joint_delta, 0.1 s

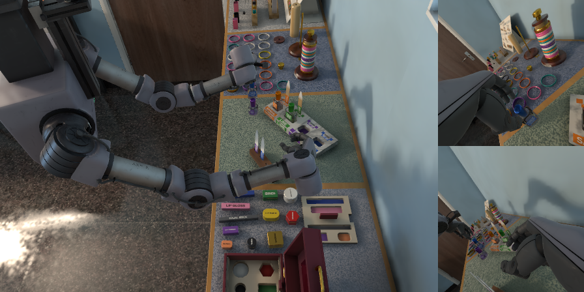R joints 44 10 54 76 -80 -3, 645 -141 152, -31 85 -42, 94 34 0, 30, tips 15 24 124, 22 69 126, 5 69 125, -11 40 66, -27 38 59. L joints 43 -14 58 -49 -86 68, 658 246 142, 4 8 -100, -45 -89 -9, 39, tips 15 -20 124, 23 -74 126, 5 -73 125, -13 -73 122, -34 -74 110. Torso joints 461. Base. Camera 289 -841 1083, 11 63 -77, 95 -29 -11

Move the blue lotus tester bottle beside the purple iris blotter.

R499501502500498501501t500500500i500500500m500500500r500500500l500500500 L498499504501499499499t500500500i500500500r500500500l500500500 B501501502
